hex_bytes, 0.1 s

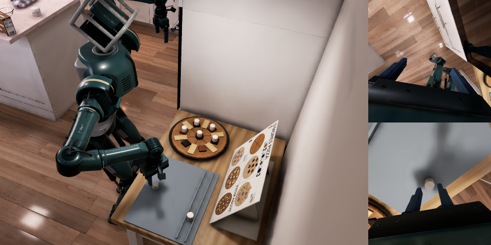R -92 1114 786, -1 100 0, -79 -1 -61, 39. L -102 912 1639, 1 100 0, 45 0 -89, 110. Base. Camera 1176, 2 70 71, 100 -3 0

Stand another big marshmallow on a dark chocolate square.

7FF80282E80880A800A5A800800800800800800000800800800
